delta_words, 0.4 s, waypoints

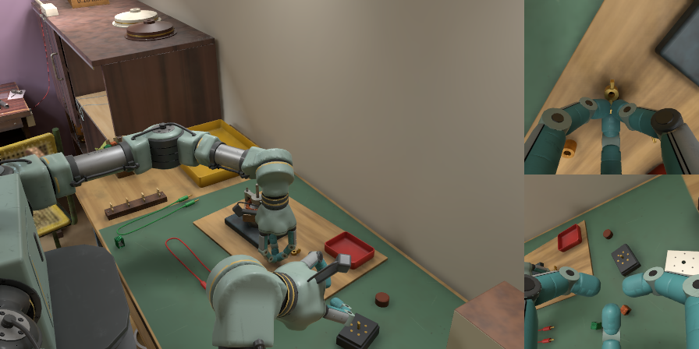R 83 576 593, 51 62 60, -6 72 -69, 24, tips 0 -20 133, 17 10 132, -17 10 132. L 6 769 931, 0 100 1, -24 -1 97, 0, tips 0 7 146, 8 -5 146, -4 -3 145. Base. Camera 804, -2 51 86, 100 4 0

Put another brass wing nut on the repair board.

R tipaway 0 open 1t500500500i500500500m500500500 L right 1 down 9 tipaway 0t501489494i488511491m507505496 B500500500
